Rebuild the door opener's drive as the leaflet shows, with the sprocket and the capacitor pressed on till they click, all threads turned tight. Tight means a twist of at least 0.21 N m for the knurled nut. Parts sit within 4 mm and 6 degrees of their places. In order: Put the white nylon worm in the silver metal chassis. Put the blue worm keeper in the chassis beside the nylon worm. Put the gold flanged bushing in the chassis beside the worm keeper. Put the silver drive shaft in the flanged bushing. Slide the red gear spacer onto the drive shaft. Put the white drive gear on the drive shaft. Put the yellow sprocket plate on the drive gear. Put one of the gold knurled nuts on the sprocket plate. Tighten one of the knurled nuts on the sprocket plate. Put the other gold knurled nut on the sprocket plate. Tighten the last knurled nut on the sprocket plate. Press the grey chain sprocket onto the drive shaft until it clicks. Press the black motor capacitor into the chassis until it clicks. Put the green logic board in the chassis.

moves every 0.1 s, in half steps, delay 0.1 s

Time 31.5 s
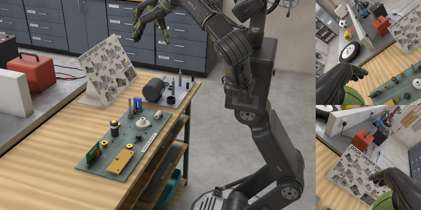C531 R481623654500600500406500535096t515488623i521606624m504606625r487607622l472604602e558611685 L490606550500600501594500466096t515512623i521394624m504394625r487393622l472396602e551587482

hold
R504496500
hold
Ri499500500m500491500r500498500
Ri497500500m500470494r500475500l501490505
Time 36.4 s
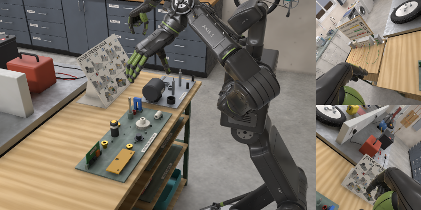C531 R472623621500600500407500537023t515521624i515573626m506544574r490540567l479539560e551611654 L488605474500600500595500531096t515512623i521394624m504394625r487393622l472396602e558597438

B496547496
B497540497
B497532498
R506498508 B498522498
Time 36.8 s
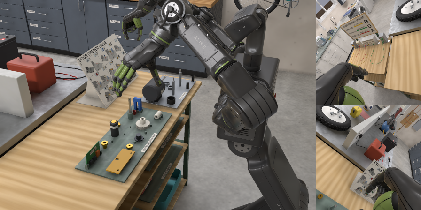C531 R467623603500600500408500538023t515521624i515573626m506544574r490540567l479539560e546611635 L481605456500600500595500530096t515512623i521394624m504394625r487393622l472396602e551597419

B499511499
hold
hold
hold
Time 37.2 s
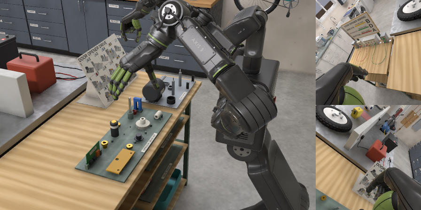C531 R467623601500600500408500538023t515521624i515573626m506544574r490540567l479539560e545611629 L480605453500600500595500530096t515512623i521394624m504394625r487393622l472396602e549596414

hold
hold
hold
hold
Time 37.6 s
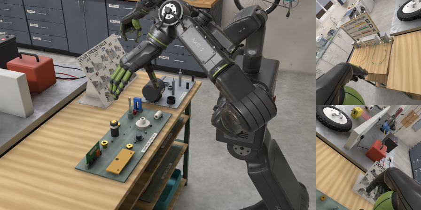C531 R466623600500600500408500538023t515521624i515573626m506544574r490540567l479539560e545611629 L480605452500600500595500530096t515512623i521394624m504394625r487393622l472396602e549597413

hold
hold
hold
E490499
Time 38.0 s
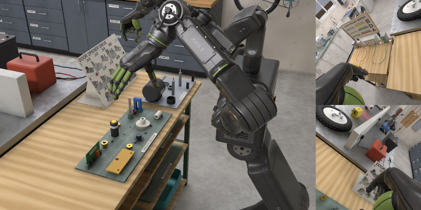C531 R467623601500600500408500538023t515521624i515573626m506544574r490540567l479539560e545611629 L480605453500600500595500530096t515512623i521394624m504394625r487393622l472396602e549597413

E465498
E432495
E403493
E389492
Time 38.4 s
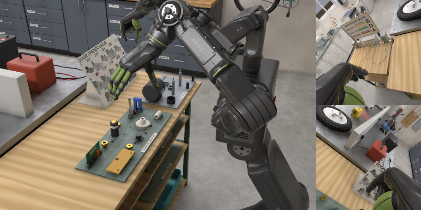C531 R466623600500600500408500538023t515521624i515573626m506544574r490540567l479539560e545611629 L480605452500600500595500530096t515512623i521394624m504394625r487393622l472396602e549597413

E393492
E418494
hold
hold
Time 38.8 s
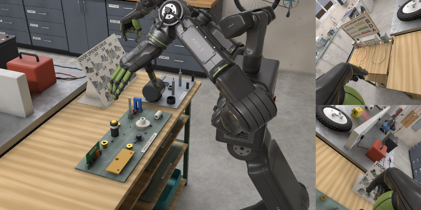C531 R466623600500600500408500538023t515521624i515573626m506544574r490540567l479539560e545611629 L480605453500600500595500530096t515512623i521394624m504394625r487393622l472396602e549597413

hold
hold
hold
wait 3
R502498497497500501500
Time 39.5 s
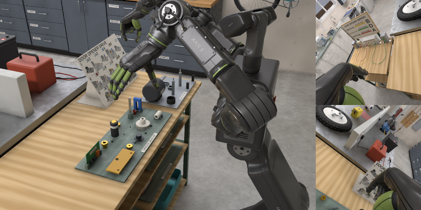C531 R466623600500600500408500538023t515521624i515573626m506544574r490540567l479539560e545611629 L480605453500600500595500530096t515512623i521394624m504394625r487393622l472396602e549597413

R499502490492500502500
R495504481485500505500e502504504
R494506471477500507500e505504508
R494506464468502507500e504508509
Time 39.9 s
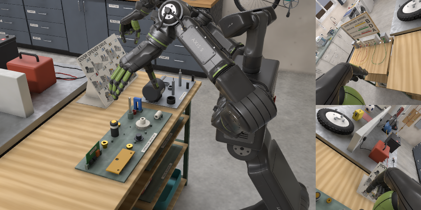C531 R465624597498600492408501538023t515521624i515573626m506544574r490540567l479539560e545612629 L480605453500600500595500530096t515512623i521394624m504394625r487393622l472396602e549597413

R492506454461502507500e504510509
R491504444452502507500e505514512
R494500436443504506500e506512513
R497492431435508504500e507516516
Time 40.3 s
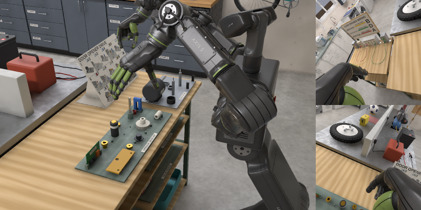C531 R463625584493592462408509538023t515521624i515573626m506544574r490540567l479539560e545614631 L480605453500600500595500530096t515512623i521394624m504394625r487393622l472396602e549597413

R500484428427510499500e507518516
R503474428416512493500e509518517
R505464433409516486500e510520518
R507450441403518480500e511524520
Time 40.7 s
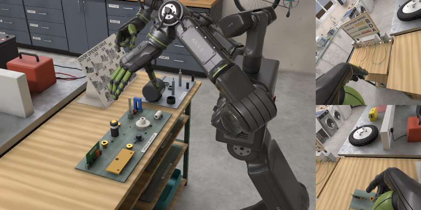C531 R462620567490558419412533534023t515521624i515573626m506544574r490540567l479539560e547617634 L480605453500600500595500530096t515512623i521394624m504394625r487393622l472396602e549597413

R507440456396520471500e511526520
R506430471390520463500e514524520
R501428491385520455500e516526521
R496428511383520447500e517522519
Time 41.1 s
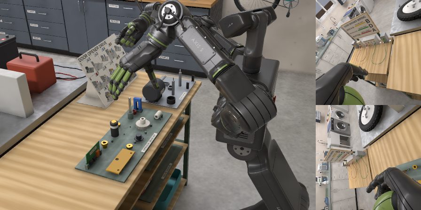C531 R462604557481488403429570505023t515521624i515573626m506544574r490540567l479539560e550622638 L480605453500600500595500530096t515512623i521394624m504394625r487393622l472396602e549597413

R490434533378518440500e518522520
R485446549376516434500e518520517
R482464562377514430500e519514516
R479486571374512426500
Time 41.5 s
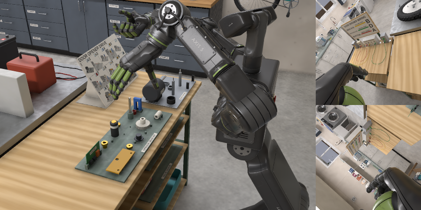C531 R458590566449432447461573444023t515521624i515573626m506544574r490540567l479539560e553626642 L480605453500600500595500530096t515512623i521394624m504394625r487393622l472396602e549597413

R479508576375510424500
R479536576379512426500
R484560574380514427500
R491582571383518427500e521506512
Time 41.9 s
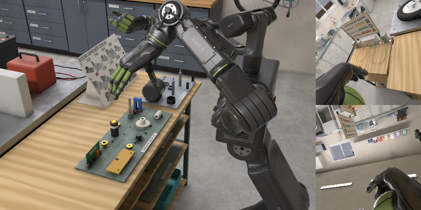C531 R451595585412455512480513403023t515521624i515573626m506544574r490540567l479539560e558628645 L480605453500600500595500530096t515512623i521394624m504394625r487393622l472396602e549597413

R501600566387522429500e522498510
R514612555393528433500e520500509
R528622547398534433500e517502507
R540624538406536438500e518504508
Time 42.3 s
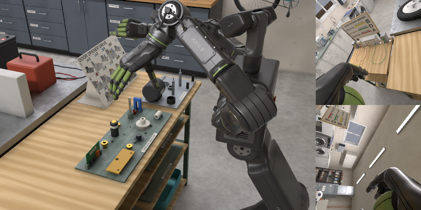C531 R452621599412527538453454425023t515521624i515573626m506544574r490540567l479539560e562629648 L480605453500600500595500530096t515512623i521394624m504394625r487393622l472396602e549597413

R552620530416540441500e518502508
R560614524426544445500e515500506
R569606517435546448500e513500505
R574596513445544451500e513502505
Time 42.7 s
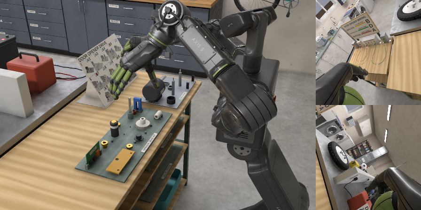C531 R465649605446580527416451477023t515521624i515573626m506544574r490540567l479539560e566630650 L480605453500600500595500530096t515512623i521394624m504394625r487393622l472396602e549597413

R574582509455542455500e511500504
R570570507463540460500e510500503
R567558505472536465500e508500502
R561544503478532471500e506498501
